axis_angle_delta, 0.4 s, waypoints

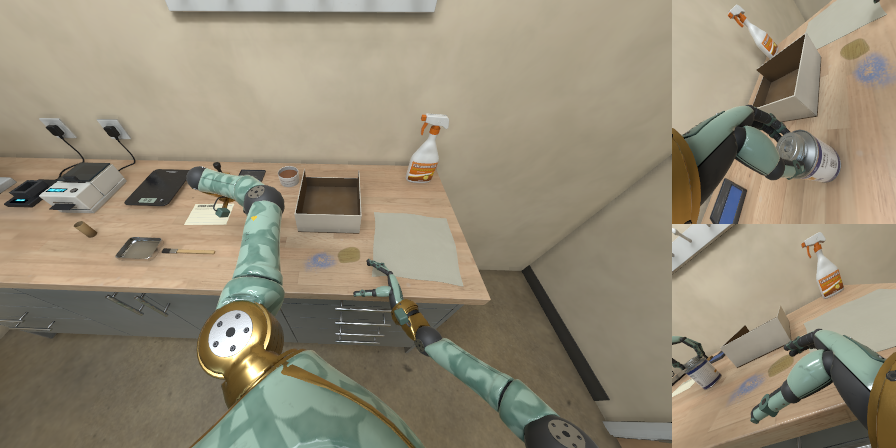R 352 216 61, -37 89 -26, 93 38 0, 81, tips 13 -10 103, 18 89 104, 3 90 105. L 259 559 102, 0 0 -100, -100 5 0, 38, tips 12 -14 105, 18 -64 105, 4 -65 105. Camera 110 63 602, 44 48 -76, 73 -68 0

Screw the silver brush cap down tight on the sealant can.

right position: 0.0 0.0 0.0; rotation: 0.43 -0.90 0.07 0.1; index: 0.0 0.0 0.0
left position: -0.1 0.1 2.1; rotation: 0.25 -0.76 -0.60 0.1; gripper: 2.2; thumb: 0.3 -2.2 -0.5; index: -0.1 1.6 -0.3; middle: 0.1 0.7 -0.1
